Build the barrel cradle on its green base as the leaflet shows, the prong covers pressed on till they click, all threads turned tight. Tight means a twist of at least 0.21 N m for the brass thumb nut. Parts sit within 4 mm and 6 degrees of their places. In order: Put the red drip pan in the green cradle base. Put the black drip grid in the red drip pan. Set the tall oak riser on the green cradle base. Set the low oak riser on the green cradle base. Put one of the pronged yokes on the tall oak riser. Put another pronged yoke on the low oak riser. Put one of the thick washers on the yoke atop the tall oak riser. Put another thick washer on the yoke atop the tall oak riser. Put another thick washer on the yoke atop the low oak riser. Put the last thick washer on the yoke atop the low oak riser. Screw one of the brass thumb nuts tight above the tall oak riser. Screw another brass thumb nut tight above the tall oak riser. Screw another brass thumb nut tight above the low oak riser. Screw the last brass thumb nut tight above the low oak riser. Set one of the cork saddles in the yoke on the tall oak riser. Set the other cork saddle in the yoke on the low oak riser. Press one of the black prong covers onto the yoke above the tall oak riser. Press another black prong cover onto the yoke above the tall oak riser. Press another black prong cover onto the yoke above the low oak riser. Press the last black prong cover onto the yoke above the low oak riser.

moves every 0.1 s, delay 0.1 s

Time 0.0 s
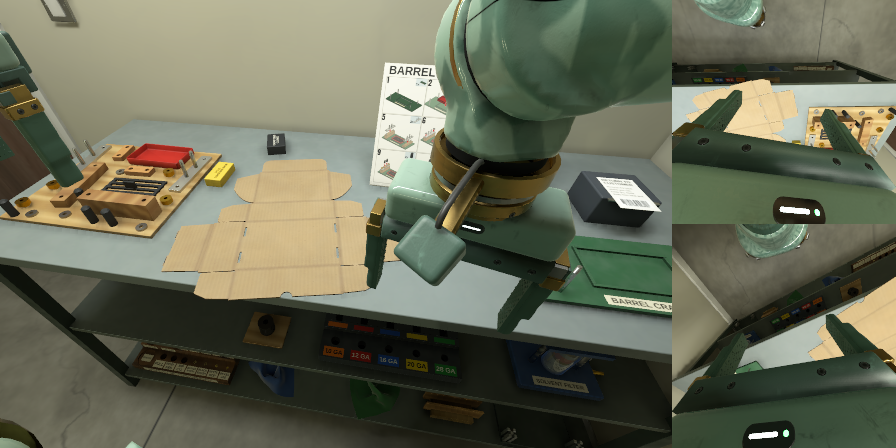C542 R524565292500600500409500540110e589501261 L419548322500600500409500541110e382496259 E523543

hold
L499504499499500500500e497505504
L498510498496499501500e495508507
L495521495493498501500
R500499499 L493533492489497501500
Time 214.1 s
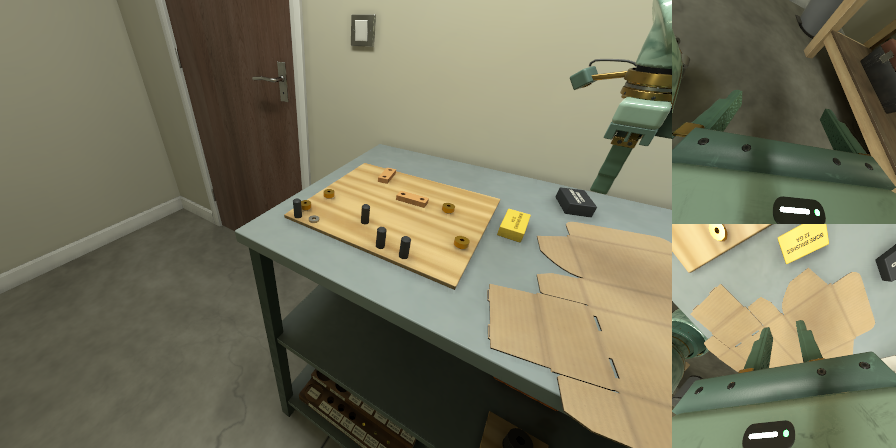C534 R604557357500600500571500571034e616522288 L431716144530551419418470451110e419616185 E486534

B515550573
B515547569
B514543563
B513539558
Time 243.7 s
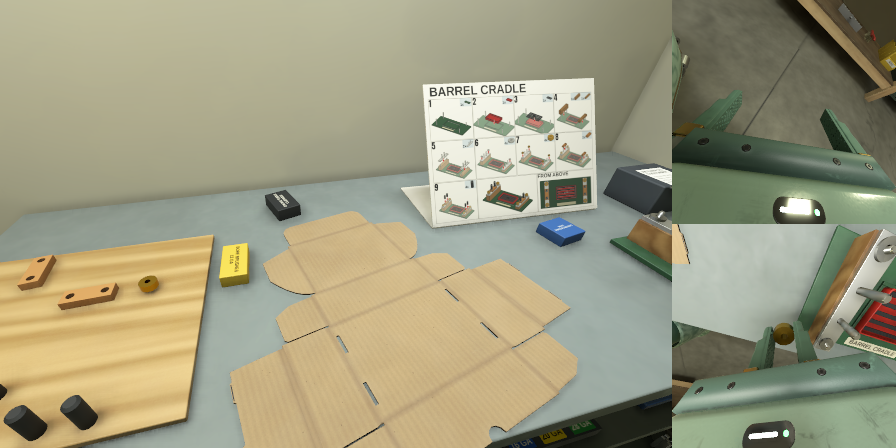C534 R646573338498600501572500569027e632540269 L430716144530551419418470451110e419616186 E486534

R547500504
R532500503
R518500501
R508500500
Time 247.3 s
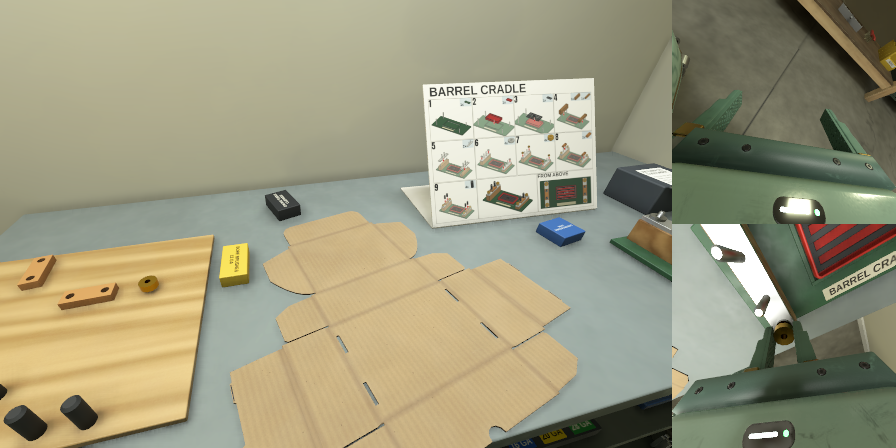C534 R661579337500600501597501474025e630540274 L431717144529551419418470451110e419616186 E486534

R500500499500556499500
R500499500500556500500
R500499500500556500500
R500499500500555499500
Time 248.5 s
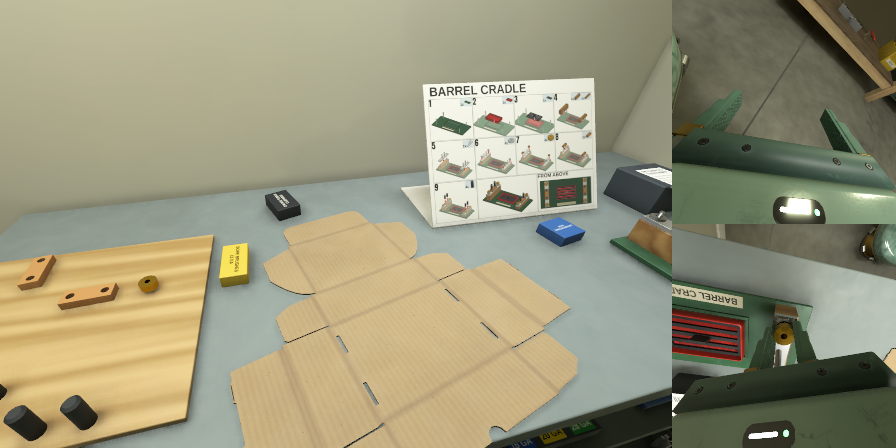C534 R661579337500600500410500457025e630542274 L431717144529551419418470451110e419616186 E486534

R500499500500556499500e501498499
R500499500500556499500
R500499500500555499500
R500499500500556499500
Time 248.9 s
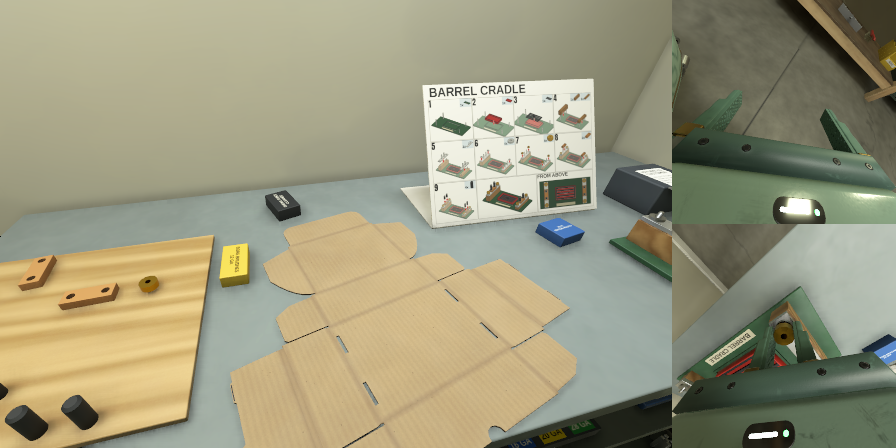C534 R661579337500600500407499537025e630542274 L430717144529551419418470451110e419617186 E486534

R500499500500552499500
R501499500500533499500
R501499500500513499500
hold
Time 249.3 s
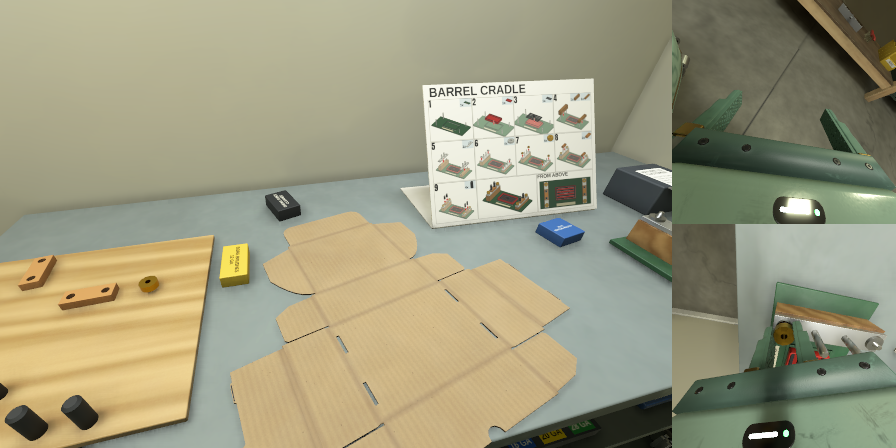C534 R661579337499600500444499583025e630543274 L431717144529551419418470451110e419617186 E486534

hold
R501499500500477500511
R501499500500453500500
R500499499500442500500
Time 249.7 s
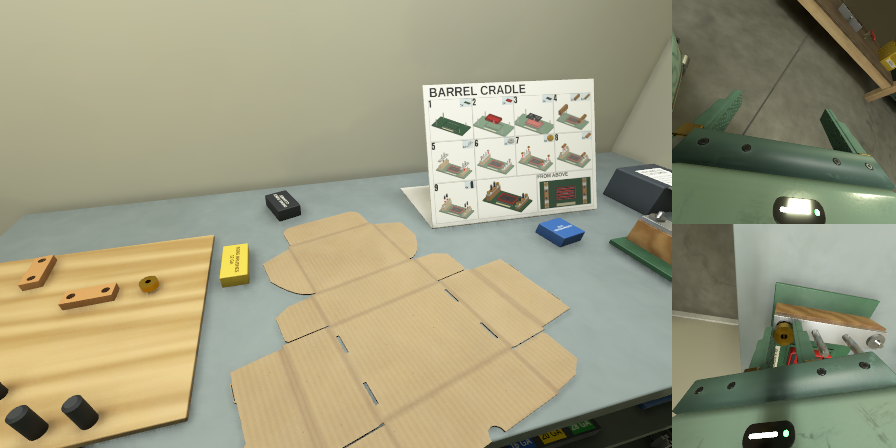C534 R661579337499600500428499569036e630542274 L431717144529551419418470451110e419617186 E486534

R500499499500443500500
R500499499500443500500
R500500500500443500500
R500500500500443500500
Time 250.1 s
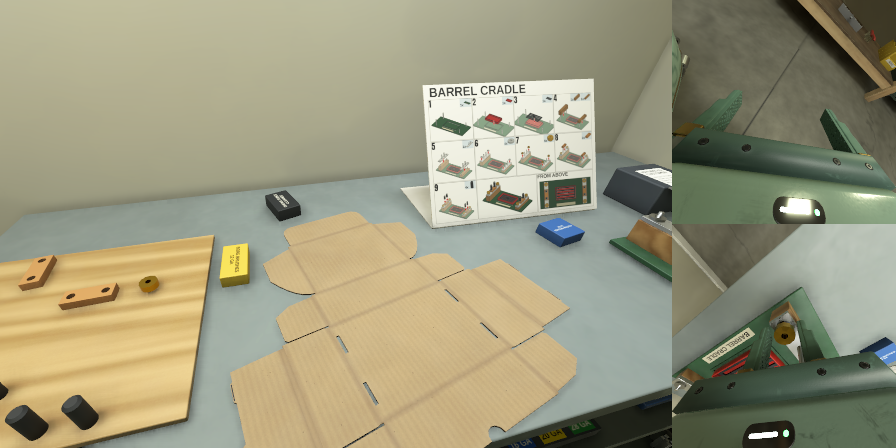C534 R661579337500600500400500493036e630542274 L430717144529551419418470451110e419617186 E486534

R500500500500442500500
R500499500500442500500
R500499499500442500500
R500500499500443500500
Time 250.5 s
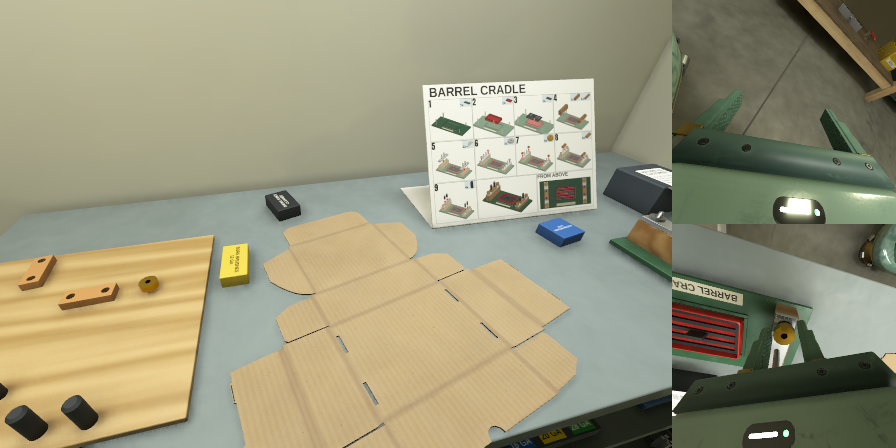C534 R661579337500600500439500421036e630542274 L431717144529551419418470451110e419617186 E486534

R500500499500443500500
R500499500500443500500
R500499500500443500500
R500499500500443500500
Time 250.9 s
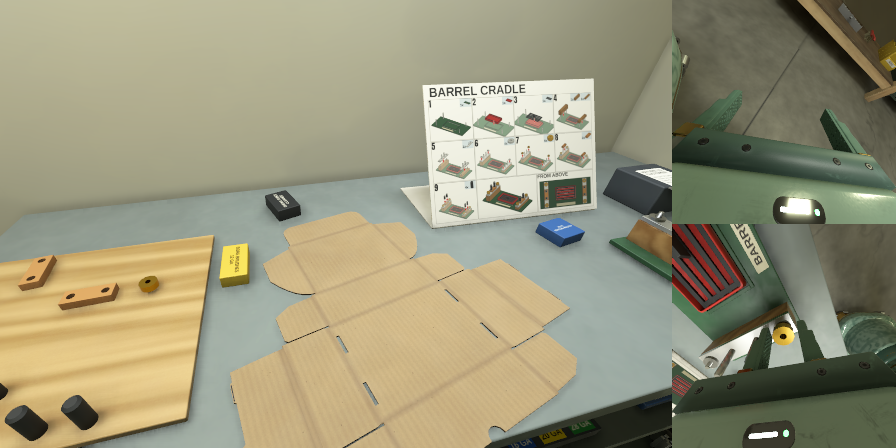C534 R661579337500600500518500402036e630541274 L431717144529551419418470451110e419617186 E486534

R500500500500443500500
R500500500500442500500
R500499500500442501500
R500499499500442501500
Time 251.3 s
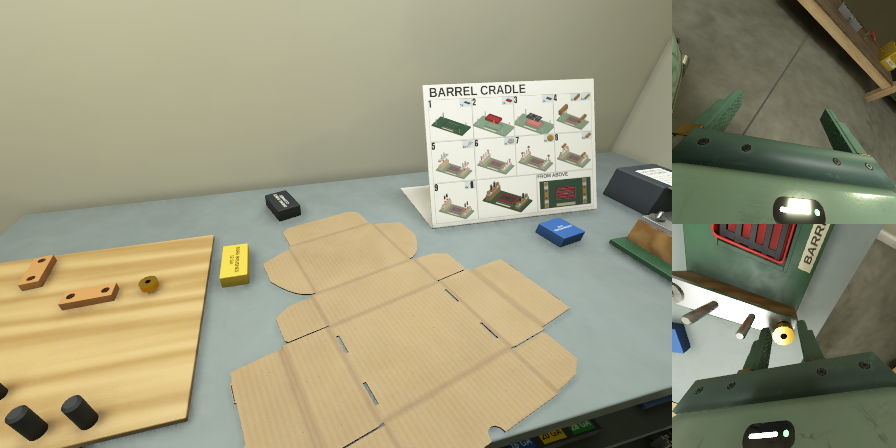C534 R661579337500600501585500447036e630541274 L431717144529551419418470451110e419617186 E486534

R500499499500443500500
R500499500500443500500
R500500500500443500500e500496499 Le500500499
R500500500500443500500
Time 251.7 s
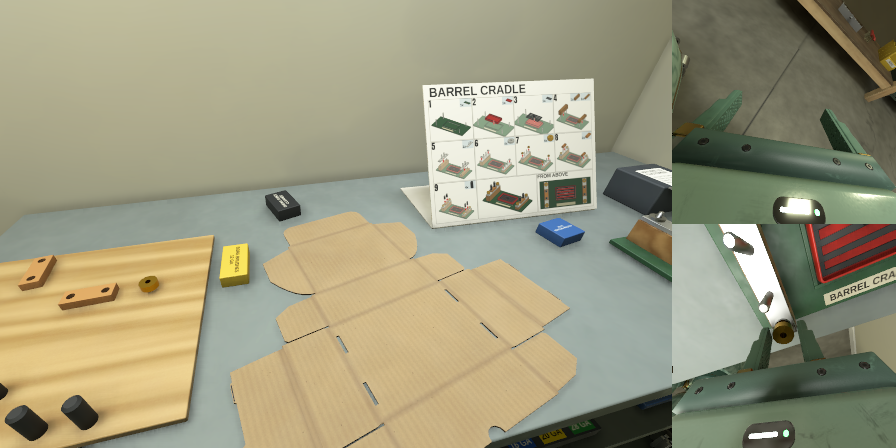C534 R661579337500600500596500527036e630541273 L430717144529551419418470451110e419617186 E486534

R500499499500442500500
R500499499500442500500
R500500500500443501500
R500500500500443501500
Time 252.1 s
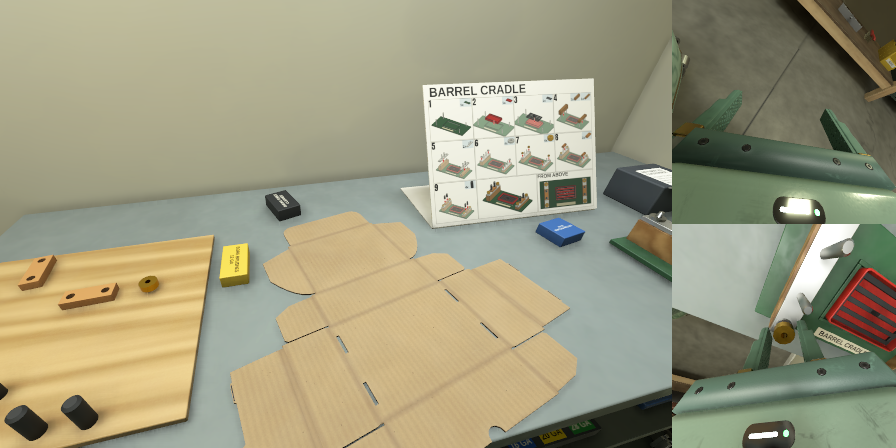C534 R661579337500600501544499590036e630540273 L431717144529551419418470451110e419616186 E486534

R500499500500447500500
R500499499500466500500
R500499499500487500500
hold
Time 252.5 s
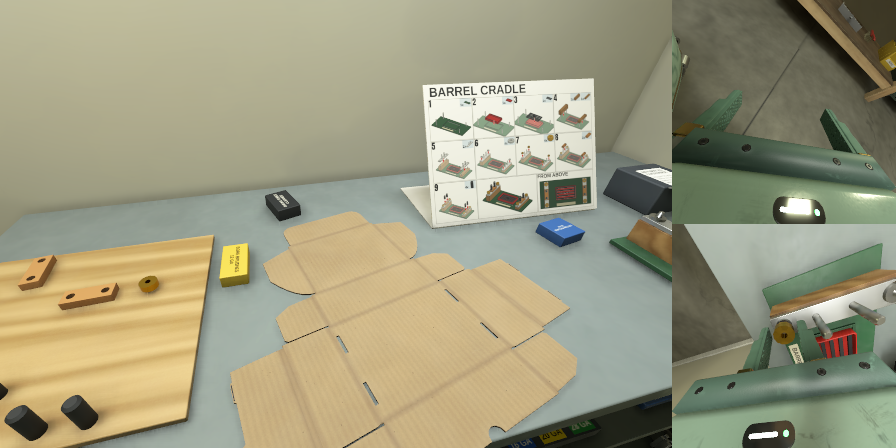C534 R661579337499600501484499599036e630540273 L431717144529551419418470451110e419616186 E486534

hold
R499500500500522500485
R500500500500544500500
R500500499500554500500
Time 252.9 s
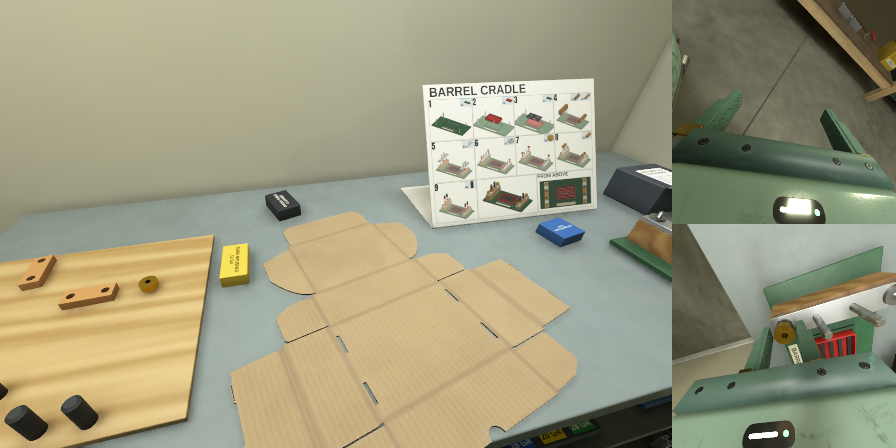C534 R661579337500600501503499600027e630540273 L431717144529551419418470451110e419616186 E486534

R500500499500554500500
R500500499500554500492
R500500499500554500500
R500500499500553500500
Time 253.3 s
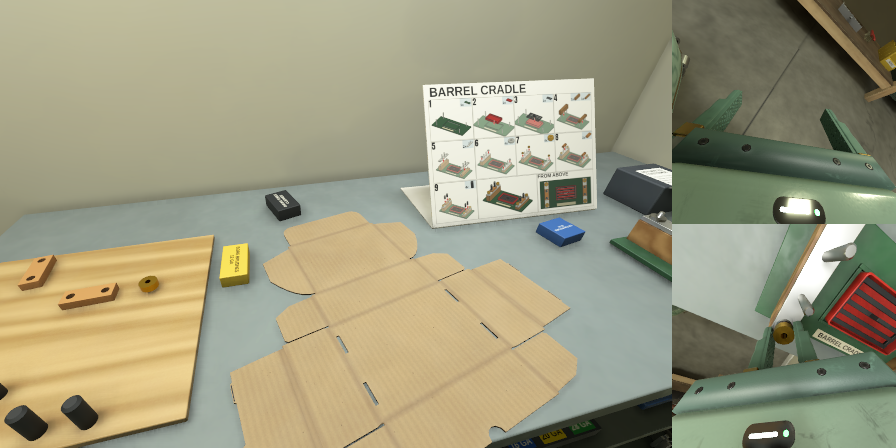C534 R661579337500600501573500568027e630540273 L431717144529551419418470451110e419616186 E486534

R500500499500554500500
R500500499500554500500
R500500499500554500500
R500500499500554500500
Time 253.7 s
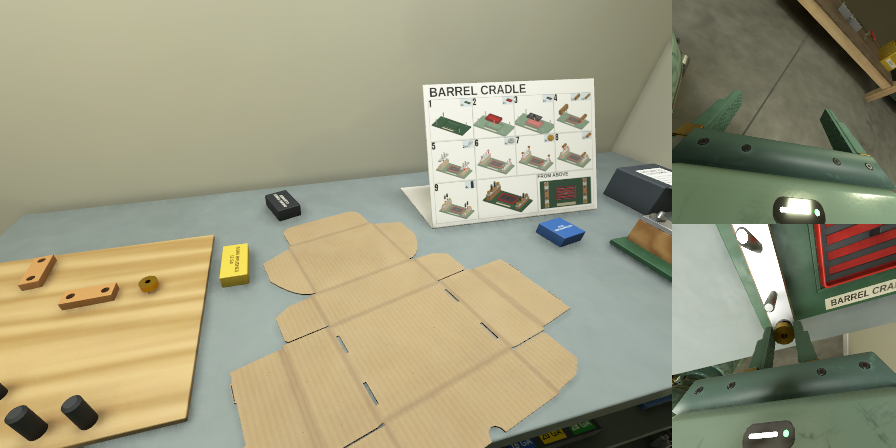C534 R661579337500600501600500497027e630541273 L431717144529551419418470451110e419616186 E486534

R500499499500554500500
R500499499499553500500
R500499499500553500500
R500499499500554500500e501498499
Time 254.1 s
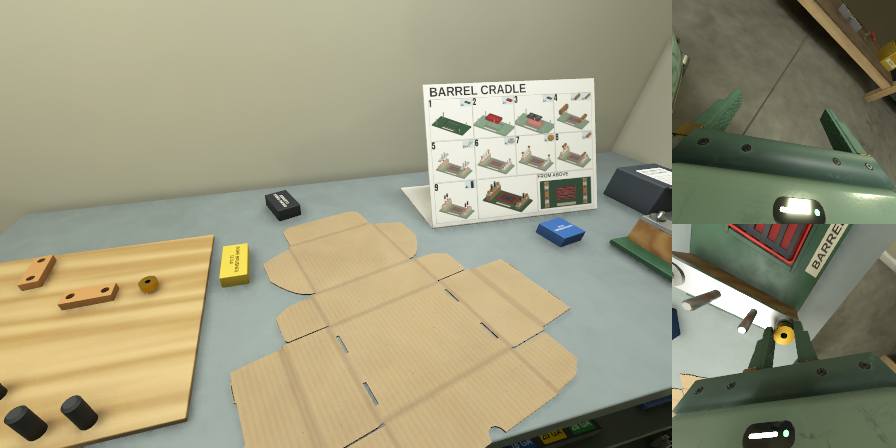C534 R661579337500600500569501427027e630541273 L431717144529551419418470451110e419616186 E486534

R500499499500554500500 Le498500499
R500499499500553500500
R500499499500553500500
R500499499500553500500
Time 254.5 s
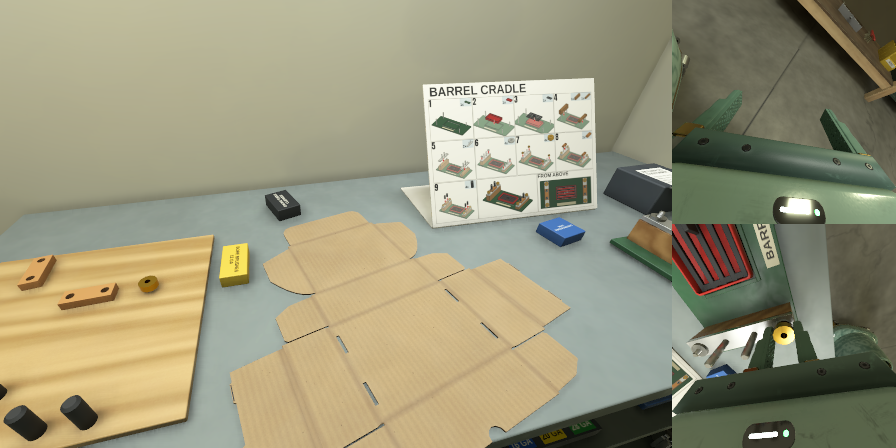C534 R661579337500600501497501400027e630541273 L431716144530551419418470451110e419616185 E486534

R500499499499554500500
R500499499500554500500
R500499499500553500500e501498499
R500499499500553500500
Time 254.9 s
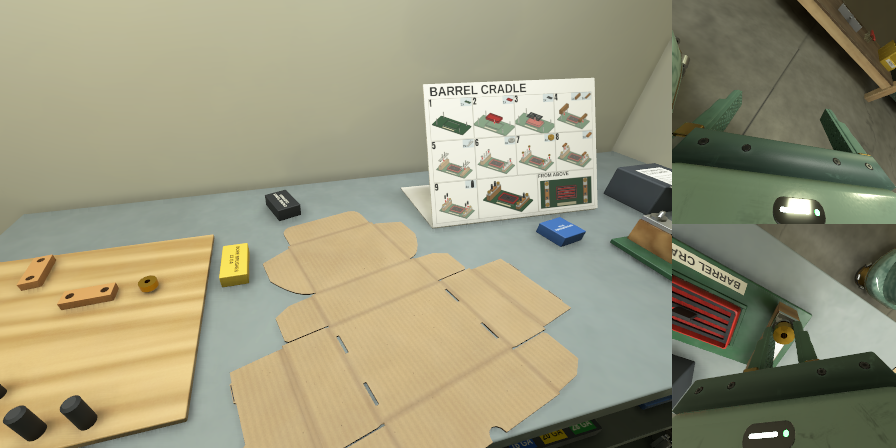C534 R661579337500600501428500431027e630542273 L431716144530551419418470451110e419616186 E486534

R500499499500554500500
R500499500499553500504
R500499500500553500500
R500499500500553500500
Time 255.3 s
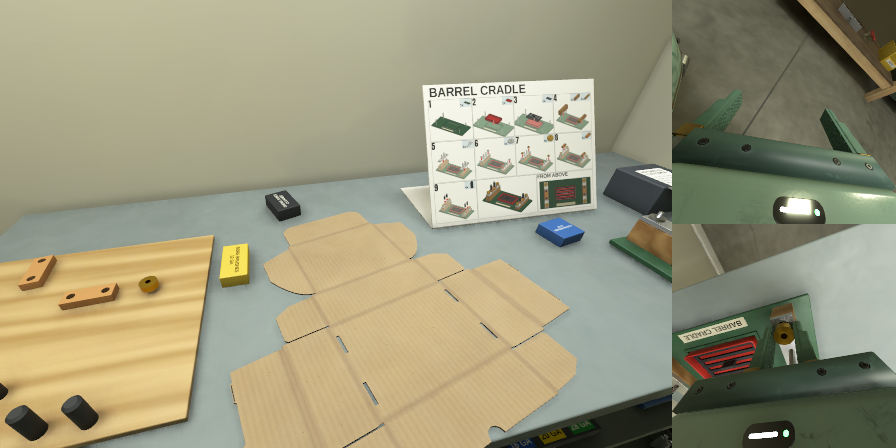C534 R661579337500600500400500502026e630542274 L431717144530551419418470451110e419617186 E486534

R500499500500554500500
R500499500500554499500
R501499500500550499500
R501499500500532500500
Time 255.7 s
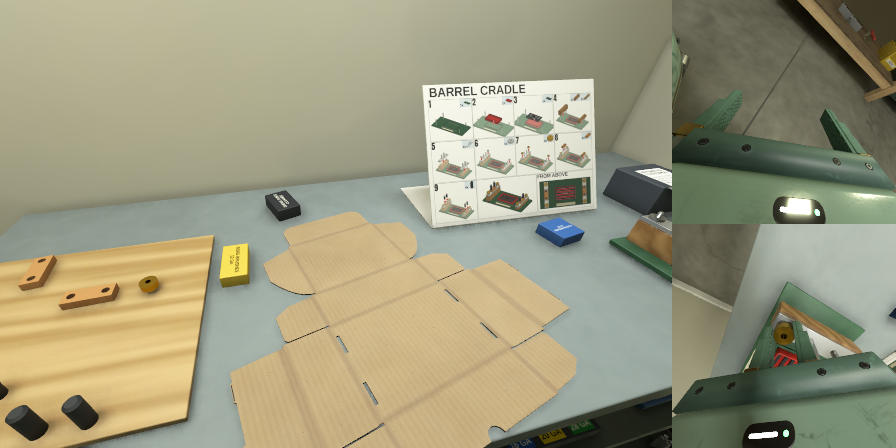C534 R661579337500600500430499571026e630543274 L430717144529551419418470451110e419617186 E486534

R501499500500512500500
hold
hold
R500500500500500500500
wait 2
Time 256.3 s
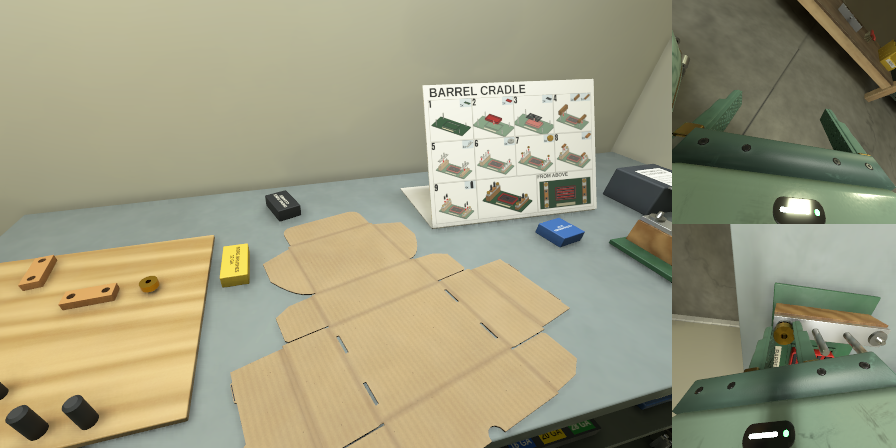C534 R661579337499600500445499584026e630543274 L431717144529551419418470451110e419617187 E486534

hold
R500500500500500500500
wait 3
R500499500500476500511
R501499500500453500500
R501499500500443500500
R500499499500443500500
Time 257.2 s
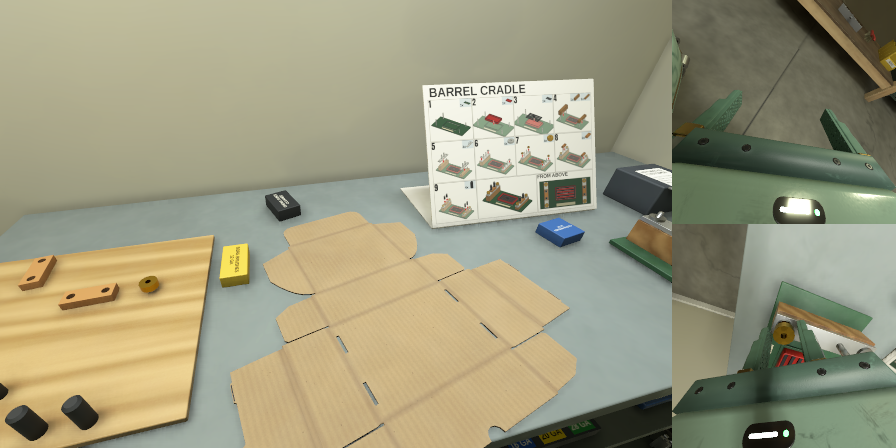C534 R661579337499600500415499553037e630542274 L431717144529551419418470451110e419617186 E486534

R500499499500443500500
R500500499500443500500
R500500500500443500500
R500499500500443500500
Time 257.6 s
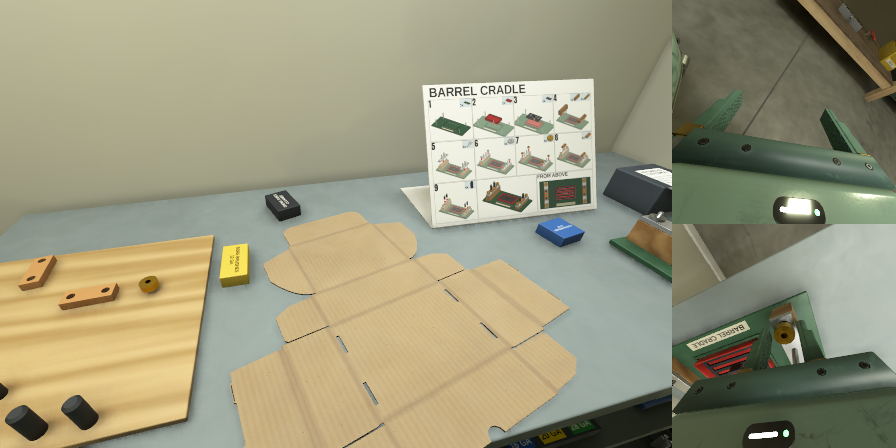C534 R661579337500600500404500472037e630542274 L431717144529551419418470451110e419617186 E486534

R500499500500443500500
R500499500500443500500
R500500499500443500500
R500500499500443500500
